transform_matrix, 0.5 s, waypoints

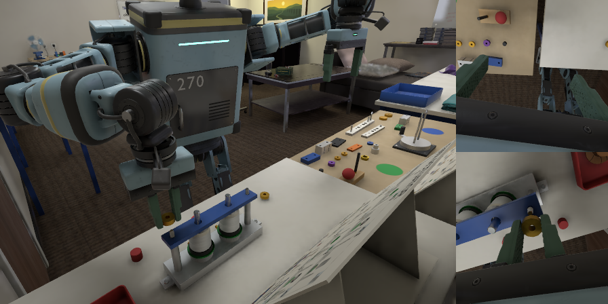R 517 -296 148, -1 0 -100, 3 -100 0, 24. L 394 298 313, 0 0 -100, 0 -100 0, 110. Base. Camera 900 -379 462, -78 44 -45, 51 86 -4
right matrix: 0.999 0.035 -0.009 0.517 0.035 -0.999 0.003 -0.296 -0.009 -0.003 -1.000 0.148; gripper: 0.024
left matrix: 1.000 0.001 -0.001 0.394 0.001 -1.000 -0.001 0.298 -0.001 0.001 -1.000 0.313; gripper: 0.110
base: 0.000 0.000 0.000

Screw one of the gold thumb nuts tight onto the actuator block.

right matrix: 0.999 0.035 0.003 0.526 0.035 -0.999 0.002 -0.295 0.003 -0.001 -1.000 0.143; gripper: 0.000
left matrix: 1.000 0.001 -0.001 0.395 0.001 -1.000 -0.001 0.298 -0.001 0.001 -1.000 0.313
